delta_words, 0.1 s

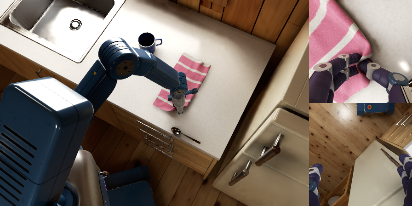R 192 985 -33, 0 100 0, -26 0 96, 126, tips 0 -75 146, 12 74 147, -12 74 147. L 23 1301 492, 0 100 0, 23 0 -97, 0, tips 0 6 143, 12 -8 145, -12 -7 145. Camera 1316, -6 93 36, 100 6 0

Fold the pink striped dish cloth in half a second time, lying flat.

R right 1 away 1 L up 8 away 5 tipaway 0t500491496i500507498m500507498
